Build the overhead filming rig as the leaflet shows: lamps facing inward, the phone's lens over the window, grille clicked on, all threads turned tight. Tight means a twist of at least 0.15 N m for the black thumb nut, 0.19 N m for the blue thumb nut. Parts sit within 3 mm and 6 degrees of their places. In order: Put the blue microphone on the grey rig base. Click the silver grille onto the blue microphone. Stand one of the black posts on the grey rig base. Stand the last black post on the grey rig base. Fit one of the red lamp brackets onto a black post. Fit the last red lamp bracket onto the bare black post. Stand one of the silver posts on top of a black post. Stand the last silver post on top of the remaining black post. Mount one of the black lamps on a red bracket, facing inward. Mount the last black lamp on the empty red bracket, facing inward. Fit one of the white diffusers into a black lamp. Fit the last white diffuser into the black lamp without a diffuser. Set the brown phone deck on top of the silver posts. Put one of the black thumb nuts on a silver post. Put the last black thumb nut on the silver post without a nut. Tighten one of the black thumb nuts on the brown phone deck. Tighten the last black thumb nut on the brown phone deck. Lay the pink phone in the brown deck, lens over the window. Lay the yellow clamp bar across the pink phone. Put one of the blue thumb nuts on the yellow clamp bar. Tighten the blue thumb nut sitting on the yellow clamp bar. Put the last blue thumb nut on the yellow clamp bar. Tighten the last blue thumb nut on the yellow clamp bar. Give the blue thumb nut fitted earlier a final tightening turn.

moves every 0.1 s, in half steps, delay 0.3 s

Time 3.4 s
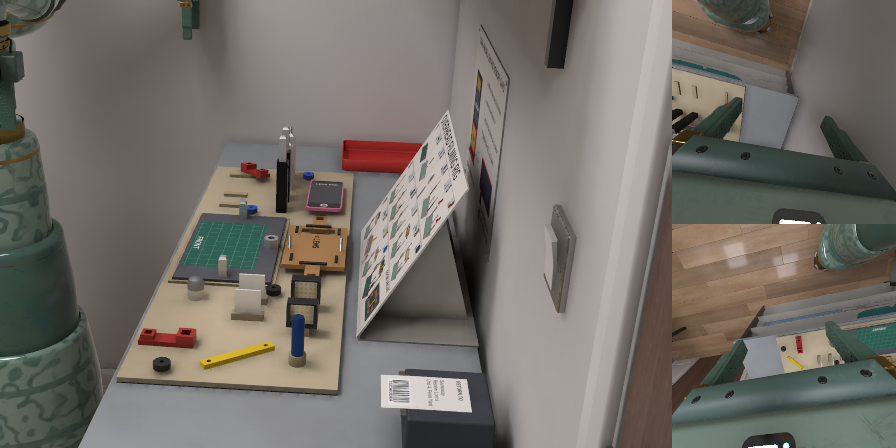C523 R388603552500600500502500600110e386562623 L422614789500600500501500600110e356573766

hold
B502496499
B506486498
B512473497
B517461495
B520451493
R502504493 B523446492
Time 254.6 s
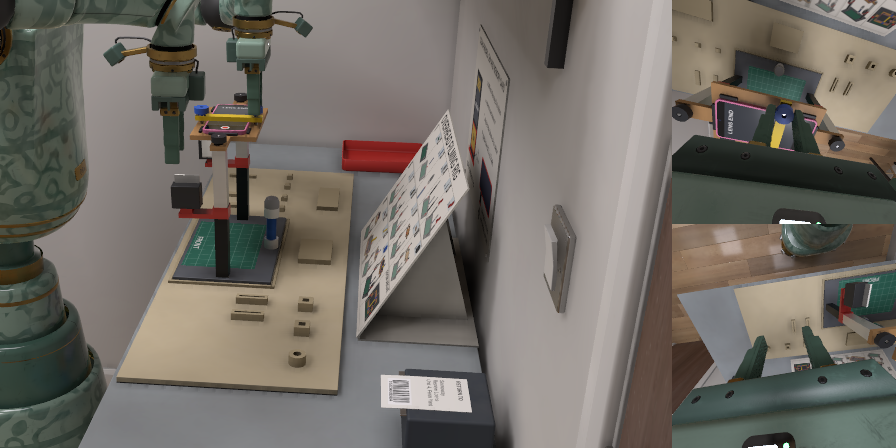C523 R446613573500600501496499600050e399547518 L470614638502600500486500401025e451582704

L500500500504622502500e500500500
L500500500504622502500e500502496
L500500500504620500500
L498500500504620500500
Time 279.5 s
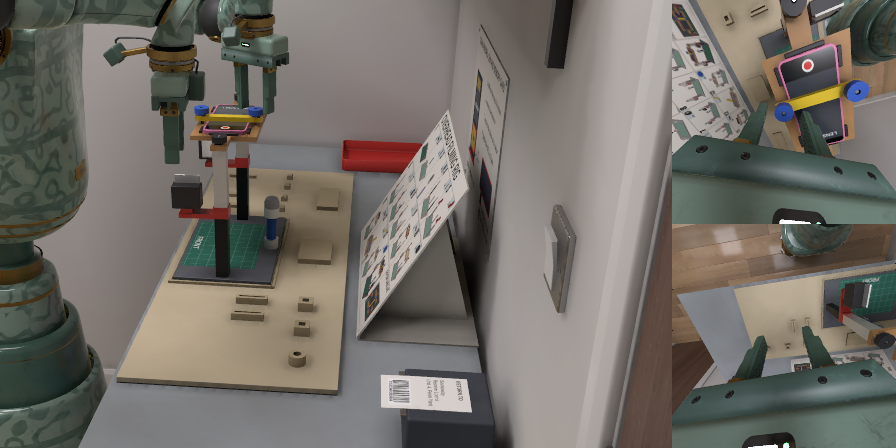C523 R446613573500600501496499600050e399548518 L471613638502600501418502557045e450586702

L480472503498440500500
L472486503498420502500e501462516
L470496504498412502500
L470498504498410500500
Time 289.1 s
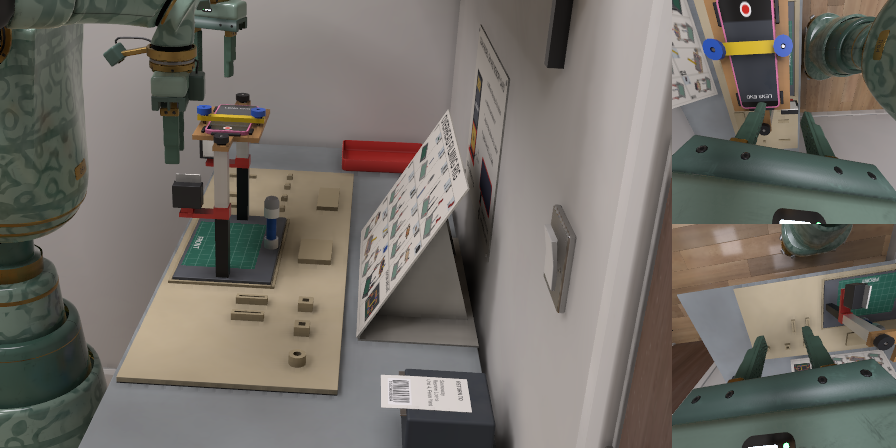C523 R446613573500600501496499600050e399547518 L450604661499600499404499528050e446569731

L505510592502460502500
L507514592502460502500
L507518592502460500500
L505520592502460500500
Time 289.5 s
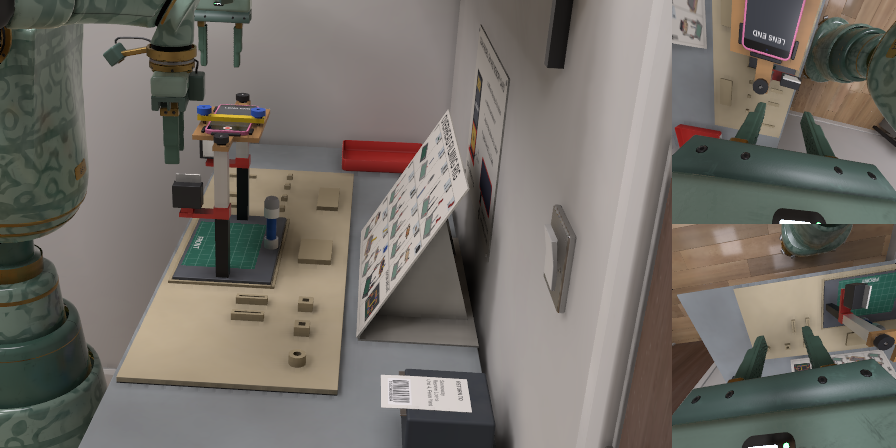C523 R446613573500600501496499600050e399547518 L452605681499600499400499498050e436569750

L502522588502460500500
L504524582502462500500
L503520564500472500500
L502514542500482500500
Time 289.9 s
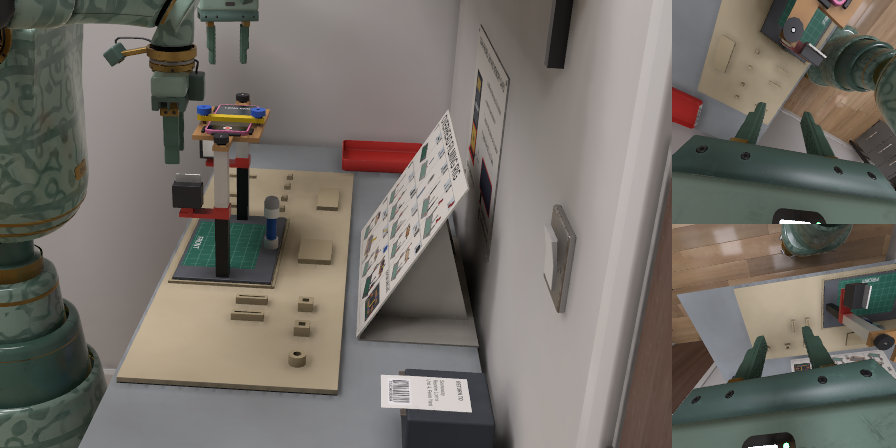C523 R446613573500600501496499600050e399547518 L453609700499600500405499468050e423571764

L501506522502490500500
hold
hold
hold
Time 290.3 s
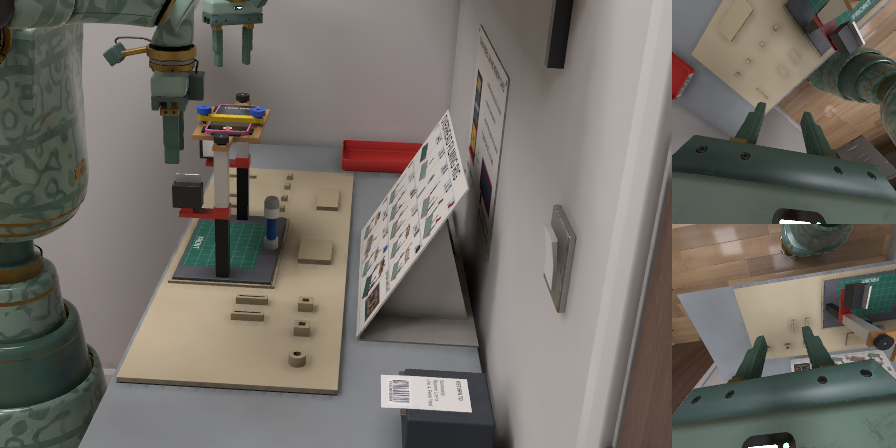C523 R446613573500600501496499600050e399547518 L454613714499600499414499449050e412574772

hold
hold
hold
hold
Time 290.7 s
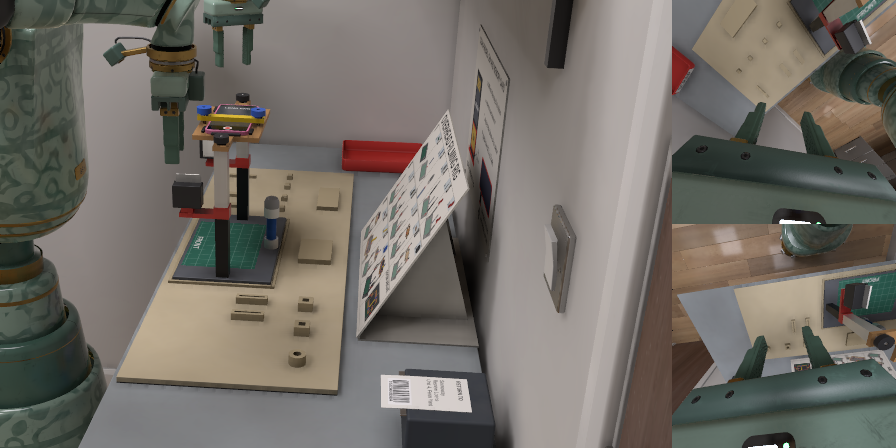C523 R446613573500600501496499600050e399547518 L454613715499600500415499447050e412574772

hold
hold
hold
hold
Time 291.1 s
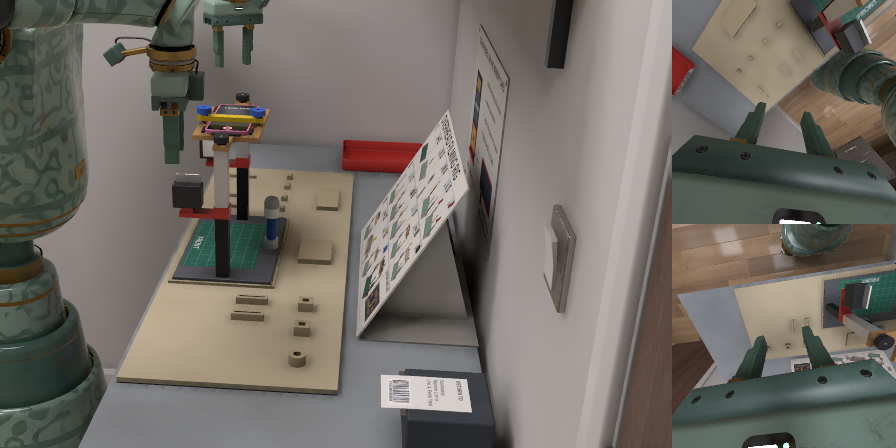C523 R446613573500600501496499600050e399547518 L454613715499600500415499447050e412574772

hold
hold
hold
hold
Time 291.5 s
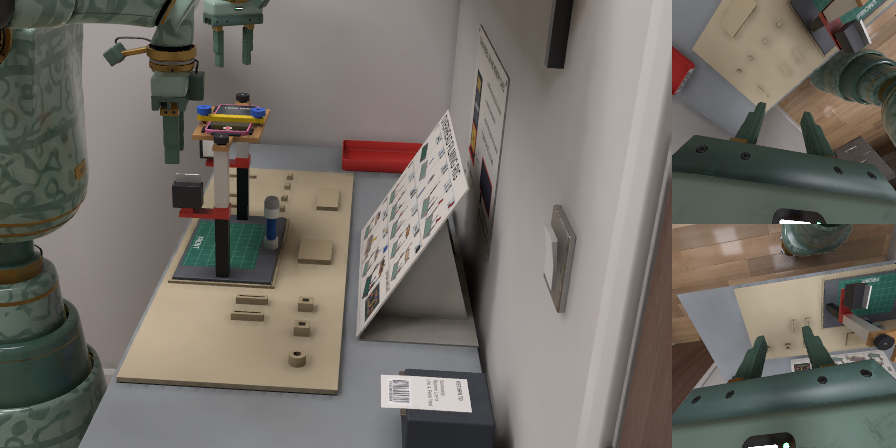C523 R446613573500600501496499600050e399547518 L454613715499600500415499447050e412574772

done
